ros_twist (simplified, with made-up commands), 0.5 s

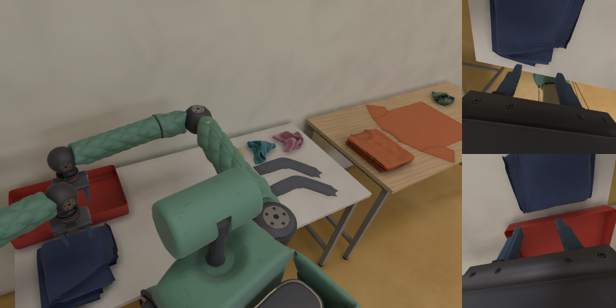R 703 113 1071, 0 -1 -100, 25 97 -1, 60. L 545 177 1070, 0 -1 -100, -25 -97 1, 60. Base. Camera -187 270 1990, 52 -56 -65, -68 -72 9

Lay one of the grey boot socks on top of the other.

right_twist: {linear: {x: -0.001, y: -0.004, z: 0.001}, angular: {x: 0.00, y: 0.00, z: 0.00}}
right_gripper: {position: 0.060}
left_twist: {linear: {x: -0.001, y: -0.003, z: 0.001}, angular: {x: 0.00, y: 0.00, z: 0.00}}
left_gripper: {position: 0.060}
cmd_vel: {linear: {x: -0.037, y: -0.107}, angular: {z: -0.044}}
